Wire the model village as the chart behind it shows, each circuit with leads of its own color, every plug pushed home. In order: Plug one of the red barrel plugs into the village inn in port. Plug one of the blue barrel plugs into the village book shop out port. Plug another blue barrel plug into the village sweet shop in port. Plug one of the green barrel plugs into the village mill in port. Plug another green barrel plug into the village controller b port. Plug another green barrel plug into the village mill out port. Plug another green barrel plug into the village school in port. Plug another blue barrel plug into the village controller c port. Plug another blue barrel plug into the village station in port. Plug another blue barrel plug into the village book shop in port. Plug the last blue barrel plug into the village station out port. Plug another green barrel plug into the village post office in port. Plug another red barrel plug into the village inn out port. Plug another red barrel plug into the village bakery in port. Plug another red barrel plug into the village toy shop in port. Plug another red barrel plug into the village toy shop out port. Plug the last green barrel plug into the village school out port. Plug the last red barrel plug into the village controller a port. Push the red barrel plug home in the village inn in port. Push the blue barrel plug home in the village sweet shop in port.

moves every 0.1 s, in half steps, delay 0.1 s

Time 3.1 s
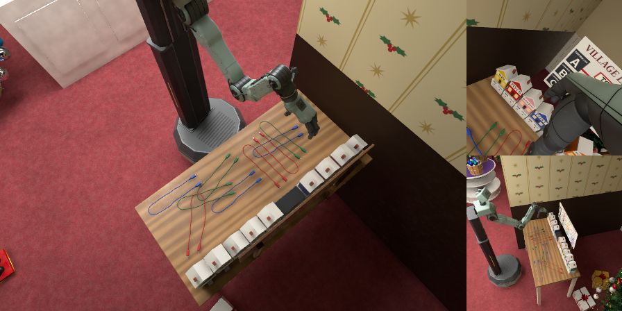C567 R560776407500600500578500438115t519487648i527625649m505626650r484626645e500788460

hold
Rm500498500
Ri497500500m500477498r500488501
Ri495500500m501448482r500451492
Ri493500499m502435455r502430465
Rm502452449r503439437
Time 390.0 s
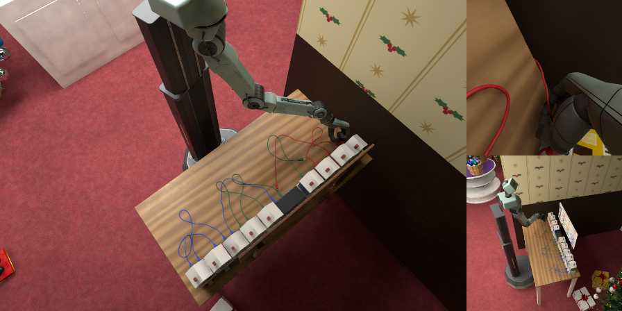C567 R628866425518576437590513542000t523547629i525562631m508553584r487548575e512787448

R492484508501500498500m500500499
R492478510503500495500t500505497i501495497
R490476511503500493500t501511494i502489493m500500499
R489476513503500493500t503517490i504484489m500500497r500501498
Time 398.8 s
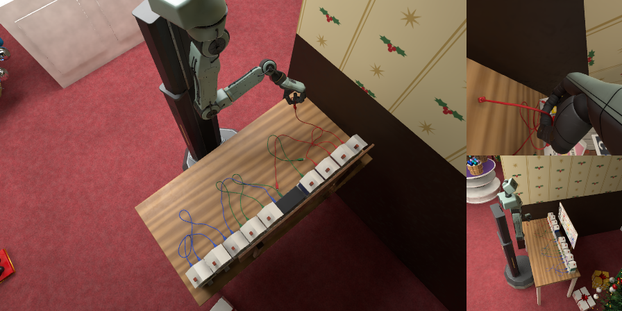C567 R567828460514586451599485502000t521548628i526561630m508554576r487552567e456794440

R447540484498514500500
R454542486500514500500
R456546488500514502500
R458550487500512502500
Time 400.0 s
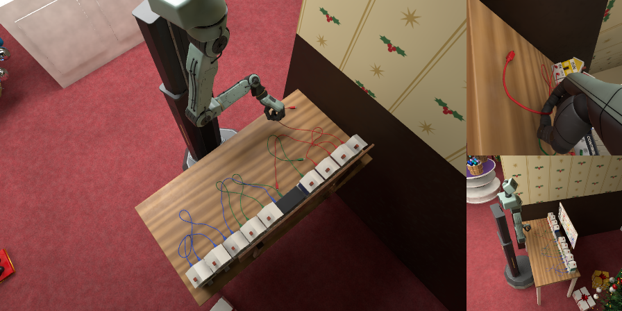C567 R543859454501587451596486476000t521549628i526561630m508554576r487552567e449791430

hold
hold
R500500500
hold
hold
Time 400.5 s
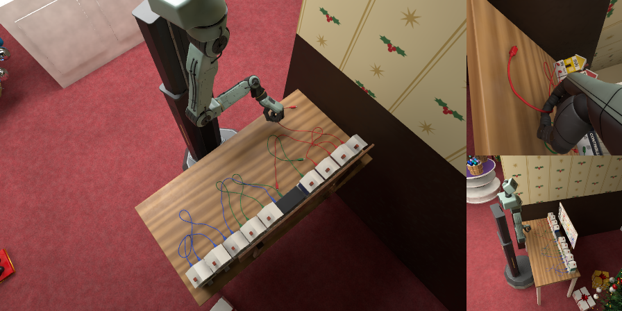C567 R542860453500588452596486475000t521549628i526561630m508554576r487552567e449791430

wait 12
R502502500
R504504499t503511493i502491493m500500502r500499502
R506508499t502496498i500506498r500497507
R508510498t501485501i497518501m500497509r500498509
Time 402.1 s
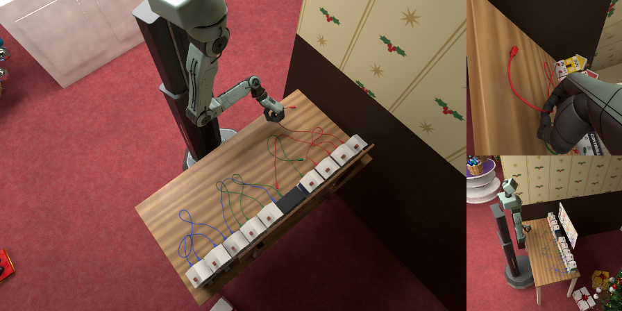C567 R543861453500588452596486475000t521548627i526562629m508554578r487550569e450791430

R508512498t501484502i498516501m500499510r500500508
R508512498t500485503i497516502m500499509r500499507
R508510498t500492501m500501506r500499504
R508510498t500496499
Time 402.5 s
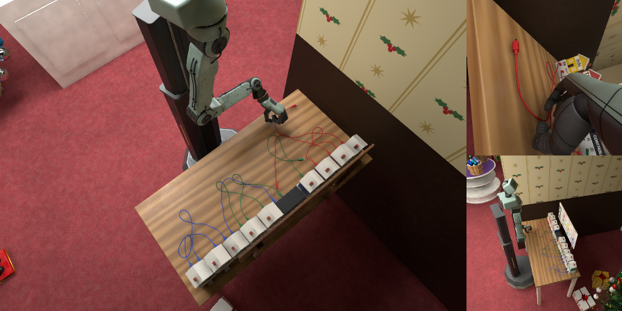C567 R545864453500588452596487475017t522531630i523581630m508552588r487549579e450792432

R508508498t500499499i500502500
R506506499
hold
hold
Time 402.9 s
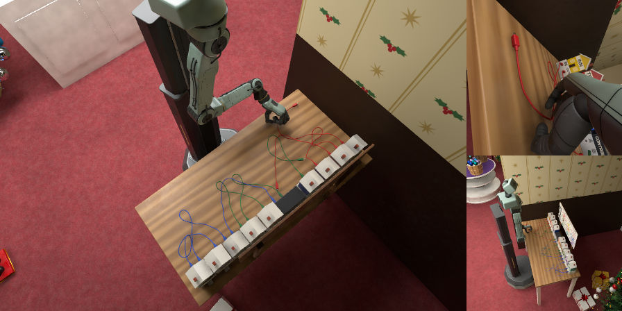C567 R546865453500588452596486475019t522530629i523583631m508553590r487548580e451792433

hold
hold
hold
hold
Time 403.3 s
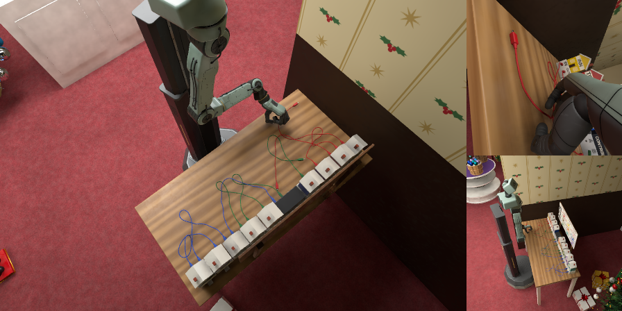C567 R546865453500588452596486475019t522530629i523583631m508553590r487548580e451792433

hold
R500492500t500502500i500498500
R500484500502502500500t500505500i500495500
R505476505508506498500
R511470512516512496500i501496500
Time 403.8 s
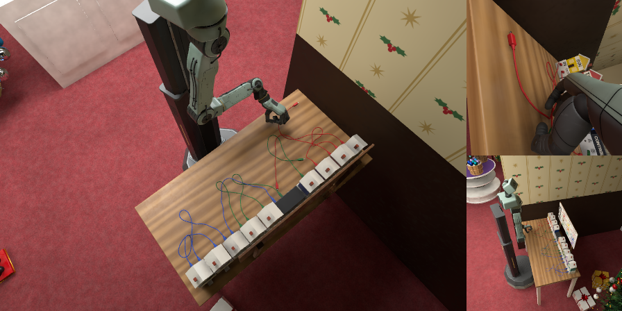C567 R546863453500588452596486475017t522532629i523581631m508553590r487548580e450792433

R519472520527522494500i500498500
R527478527537530489500t500499500i500499500
R528484532542534486500t500500499i500496499m500500499r500500499
R529490534543536482500t500499500i500499500r500500501
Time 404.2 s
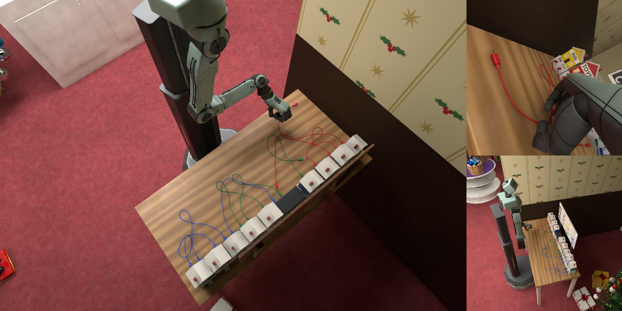C567 R550858458499596471590488457011t522535629i523578631m508553590r487548580e451792435

R528496532542536478500t500501500i500498500r500499500
R528500532542536476500i500502500r500500501
R527502535539536472500
R525502535536534469500m500500501
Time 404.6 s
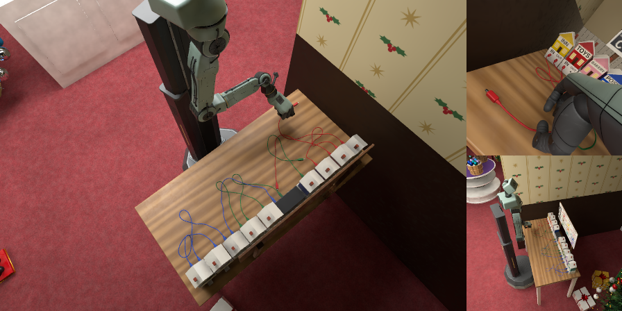C567 R557857466511599502572493431010t522535628i524576630m508553589r487548580e453793438

R522500534532532470500
R519500530528530471500
R514500523519522477500
R508500515511512487500
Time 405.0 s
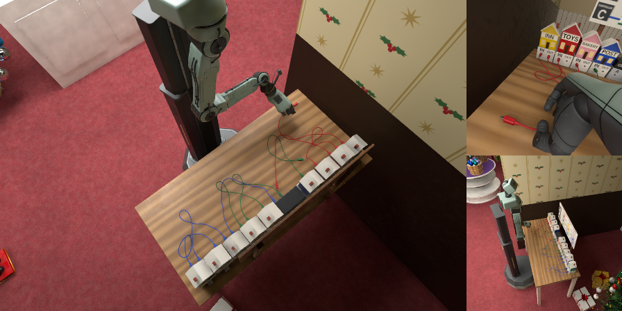C567 R563857475536591520552498414011t522535628i524577630m508552590r487548580e455793437

R504500507507506494500
hold
hold
hold
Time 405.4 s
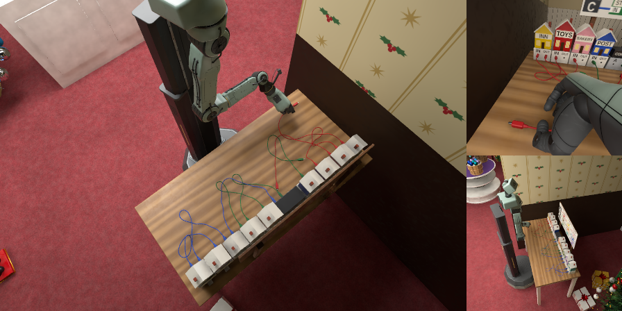C567 R565857477543587523546500411011t522535628i524577630m508552590r487548580e456793437

R507506504
R517512510
R527522518498500500500
R535528527
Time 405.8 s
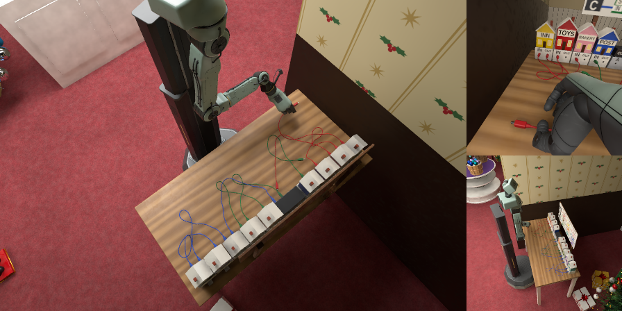C567 R567859478543587522546500411011t522535628i524577630m508552590r487548580e458794438

R535532527
R530530524500498500500
R520528516
R512524507
